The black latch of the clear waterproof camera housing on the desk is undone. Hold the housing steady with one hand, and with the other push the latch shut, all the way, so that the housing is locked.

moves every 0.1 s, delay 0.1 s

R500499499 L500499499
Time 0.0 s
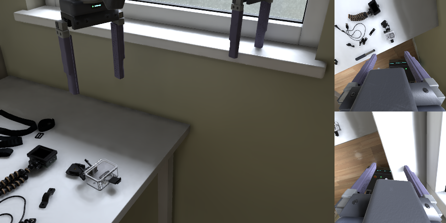C531 R540567425500600500574500567080e558504407 L467567385500600500574500568080e484504366

R497499497 L500499500
R493499494 L500499501500499500500
R484499489 L499499502500498500500
R474499483 L498499503500497500500
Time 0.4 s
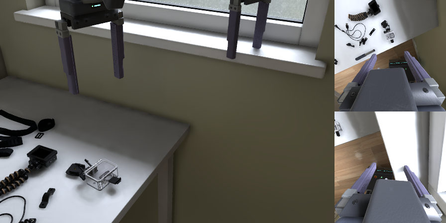C531 R538567424500600500574500567080e557504406 L467567385500600500573500568080e484504366

R465499477500497501500 L496499503500496500500
R459499473500493503500 L496499504500495500500
R455498470501488505500 L495499505500495500500
R453498469501485506500 L496499506500495500500
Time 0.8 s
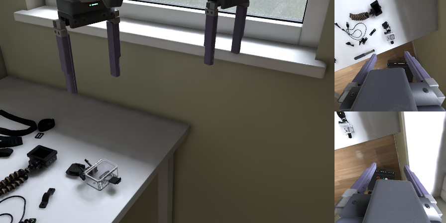C531 R524567415498600500570501572080e546504400 L465567386500600500569500572080e483504368

R453498469501483507500 L495499505500495500500
R453497470501482507500 L496499505501495500500
R453497470502482507500 L495499505501495500500
R453497470502483507500 L496499505500495501500
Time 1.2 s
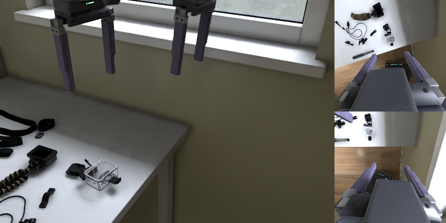C531 R505566403489599500550505586080e534504390 L463567389500600500564500577080e481504370

R457496472502484507500 L496499505500495501500
R461496475503486507500 L497499505500496500500
R469496479503488505500 L497498503500497500500
R479497485502492503500 L498499502500498500500
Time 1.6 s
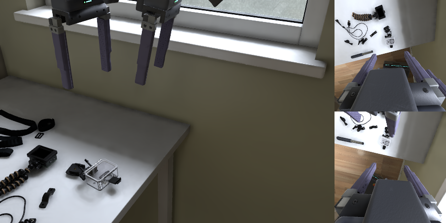C531 R488566392480598501531505595080e523504381 L462567391500600500559500581080e479504372

R489498493500496502500
R496498497 L500498501500499500500
hold
hold
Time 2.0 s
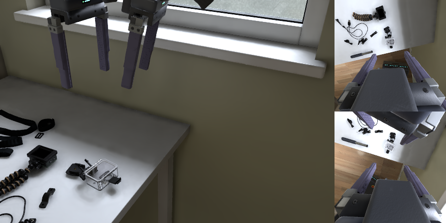C531 R483565389478598500525505597080e519504377 L461567391500600500558500582080e478504373

L501499499
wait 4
R502499499
R502502499e501503499 L501502500e500503500
R501507500e501509499 L501507500e500509500
R500514500e500515500 L501514500e500515500
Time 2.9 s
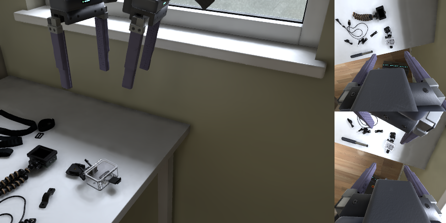C531 R484565389478598500525506597080e520504377 L461567391500600500558500582080e478504373

R500520500e500520499 L501520499e500520499
R501525499e499524499 L501525499e500524499
R501529499e498525499 L500529500e500525500
R501530500e497524500 L500530500e500524500
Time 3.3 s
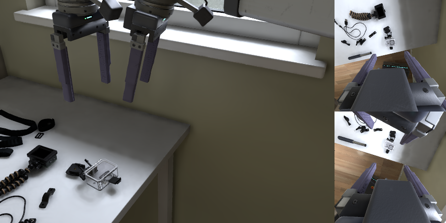C531 R484573389478598500526505597080e519512377 L461575391500600500558500582080e478512373

R501529500e498524500 L501529500e500524500
R501529500e499524500 L501530499e500524499
R501529500e500524499 L501529500e500524500
R500529500e500524500 L500529500e500524500
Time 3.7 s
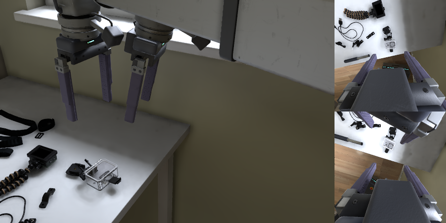C531 R484583389479598500526505597080e519522377 L461585391500600500558500582080e478522373

R500530500e499524499 L501530500e500524500
R500529499e500524499 L501530499e500524499
R501530499e500524499 L501530499e500524499
R501528499e501524499 L500529500e500524500
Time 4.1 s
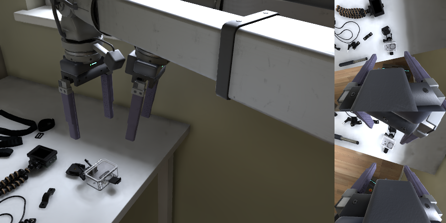C531 R484593389479598500526505597080e519532378 L461595391500600500558500582080e478532373

R501529500e500524500 L500530500e500524500
R501529500e500524500 L501530500e500524500
R500529500e500524500 L501529499e500524499
R500528500e500524499 L501528500e500524500
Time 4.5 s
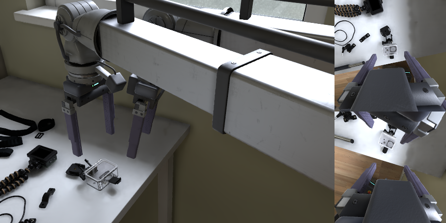C531 R484603389479598500526505597080e519542377 L461605391500600500558500582080e478542373

R500524500e502524499 L500525500e500524500
R501519500e504521499 L500519500e500521500
R501511500e503513499 L501511499e500513499
L501503499
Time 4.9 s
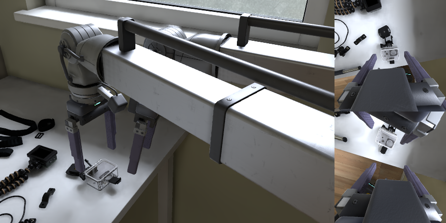C531 R484613389478598500526505597080e519551377 L461614391500600500558500582080e478551373

hold
R501498499
hold
hold
hold
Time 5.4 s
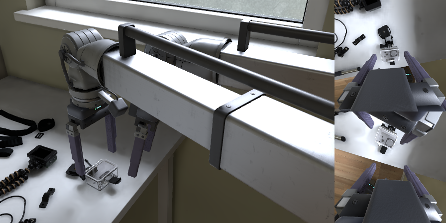C531 R484614389478598500525506597080e520552377 L461615391500600500558500582080e478552373

R501503500e500504499 L501503500e500504500
R501510500e500512499 L501510500e500512500
R501519500e500519499 L500519500e500519500
R500524500e499524500 L500524500e500524500
R500524500e500525499 L500524500e500525500
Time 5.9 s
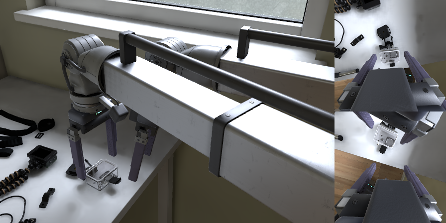C531 R484618389478598500525505597080e520556377 L461619391500600500558500582080e478556373

R500518500e500519499 L501518500e500519500
hold
hold
hold
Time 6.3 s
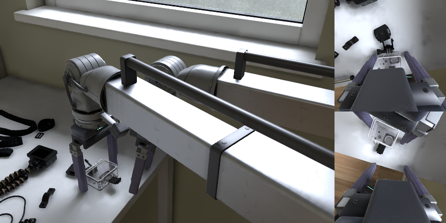C531 R484626389478598500525505597080e519564377 L461627391500600500558500582080e478564373

hold
R501499499
hold
R500499500 L500499499500500500460
R499499501 L500499499500500500460
R497499503 L500499500500500500460
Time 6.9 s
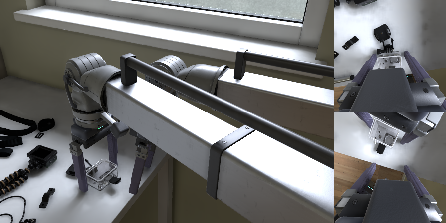C531 R484625389478598500525506597080e520564377 L461627391500600500558500582080e478564373

R495499504 L501499500500500500460
R493499505501499500500 L501499500500500500460
R492499505 L501499500500500500460
R492499505 L501499500500500500490
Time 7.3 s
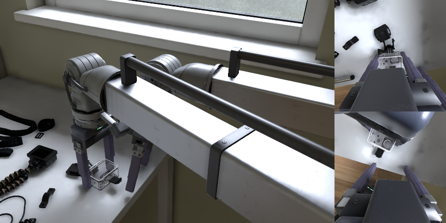C531 R481625391478598501525505597080e517564379 L461627391500600500558500582059e478564373

R493499505 L501499500500500500490
R494499505 L500499499500500500490
R494499504
R495498504501500503500
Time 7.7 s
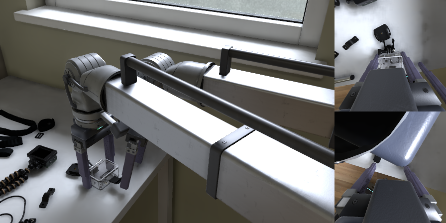C531 R478625393478598501525505597080e514564381 L461627391500600500558500582059e478564373

R496495503502500508500 L501499500
R496492503503501511500
R495491504503501511500
R494492505503501510500
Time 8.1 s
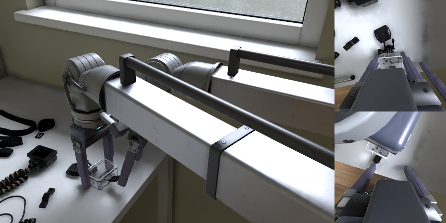C531 R477624394469595503524505597080e517564380 L461627391500600500557500582059e478564373

R494493505502500508500
R495494504502500506500
R495494503502500505500
R495495503501501504500 L501499499
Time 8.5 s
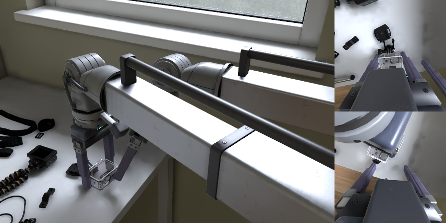C531 R475621396459591506523504597080e522564380 L461627391500600500558500582059e478564373

R496497503 L503499499
R496498504500500501500 L504499498
R495498504 L505499497
R493498505 L506499496
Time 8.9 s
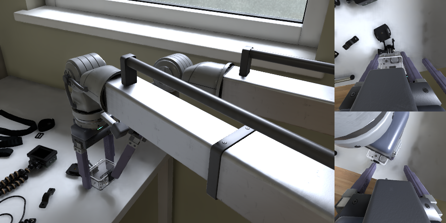C531 R473621396457590506523505597080e522564380 L461627391500600500557500582059e478564373

R492498506 L508499495
R491497507501502502500 L509499494
R490497508 L510499494
R489497509 L510499494
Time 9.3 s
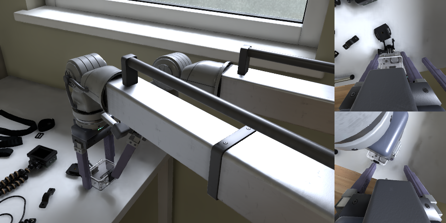C531 R473621396457590504520506598080e522564382 L461627391500600500557500582059e479564373

hold
R491497508
R492497507 L508499495
R495497505 L506499497
R498498503502505501500 L504499498
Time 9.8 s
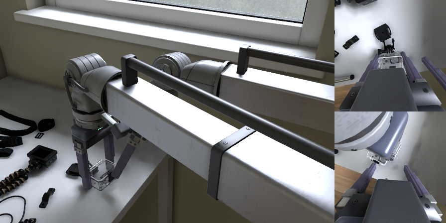C531 R473621396457590503519506598080e521564382 L461627391500600500557500582059e478564373

R502498500 L502499499
R506499497 L501499500
R509499494501503500500 L500499500
R510499493
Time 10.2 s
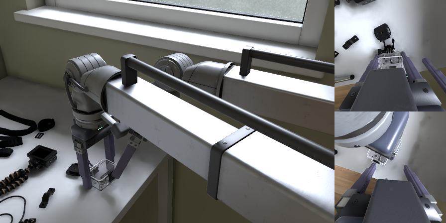C531 R474620396457590505522505597080e523564380 L461627391500600500557500582059e478564373

R507499495
hold
hold
hold
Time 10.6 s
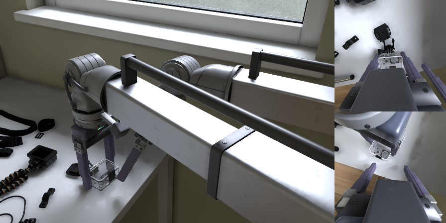C531 R477621394457590506524504597080e525564378 L461627391500600500558500582059e478564373

hold
hold
hold
R500499500
hold
hold
L500499500
hold
hold
hold
L500499500500500500521
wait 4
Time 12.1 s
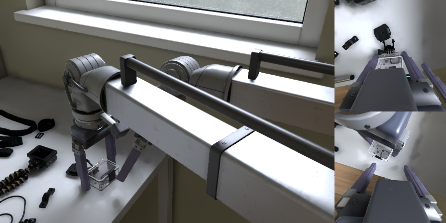C531 R477621394457590506524504597080e525564378 L461627391501600500558500582073e478564373

hold
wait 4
R500495500e500497500 L501495500e500497500
R500489500e500490500 L501489500e500490500
R501480500e501483500 L501480500e500483500
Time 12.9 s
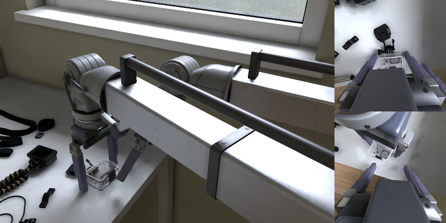C531 R476620394457590506524504597080e525564378 L461627391500600500558500582080e478564373

R501473499e503477499 L500473499e500477500
R501467499e505475499 L500467499e500475500
R500468499e504475499 L500467499e500475500
R501468500e503476500 L501467500e500476500
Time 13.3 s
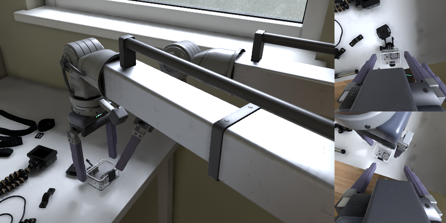C531 R476612394456590506524504597080e526555378 L461618391500600500558500582080e478555373

R500470500e501476500 L501468500e500476500
R501470500e501476500 L501469500e500476500
R500472500e499476500 L501470500e500476500
R501476500e497476501 L500475500e500476500
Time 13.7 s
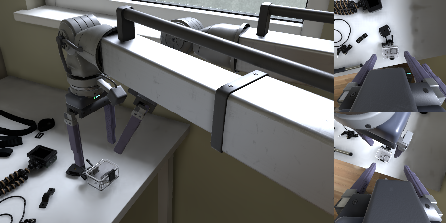C531 R476602394456589507524505597080e526545378 L461608391500600500558500582080e478545373

R500485500e497485501 L500483500e500485500
hold
hold
hold
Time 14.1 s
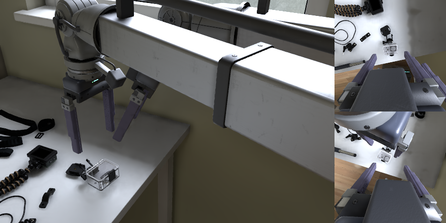C531 R476595394457590506524504597080e525539378 L461602391500600500558500582080e478539373

hold
R501498499
hold
hold
hold
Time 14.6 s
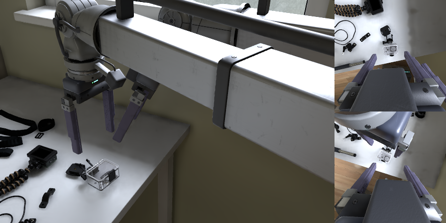C531 R476596394457590506524504597080e525539378 L461602391500600500558500582080e478539373

hold
hold
hold
hold
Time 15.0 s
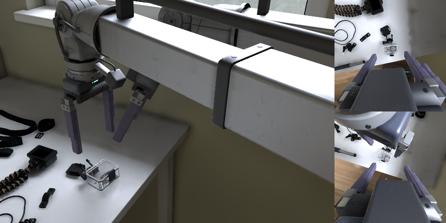C531 R476596394457590506524504597080e525539378 L461602391500600500558500582080e478539373

hold
hold
hold
hold
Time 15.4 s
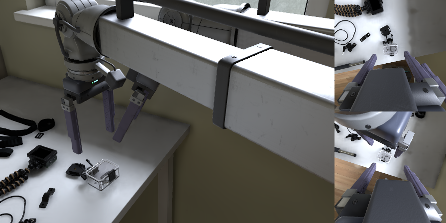C531 R476596394457590506524504597080e525539378 L461602391500600500558500582080e478539373

done
